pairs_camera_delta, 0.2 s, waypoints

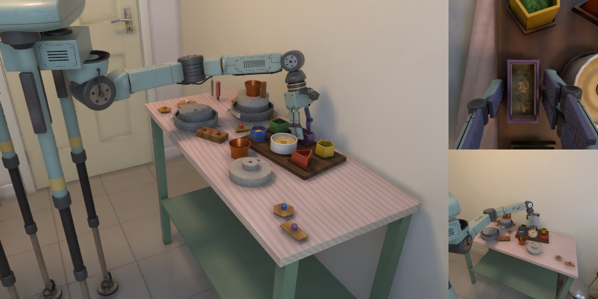R 276 -61 1350, 19 96 23, -80 28 -53, 48. Base. Camera 650, 0 -88 -48

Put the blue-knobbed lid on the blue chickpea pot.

position x=+0 y=-3 z=-1 rotation rx=-0.1 ry=-0.5 rz=-0.3 | base forward=+0 left=+0 turn_left=+0.0
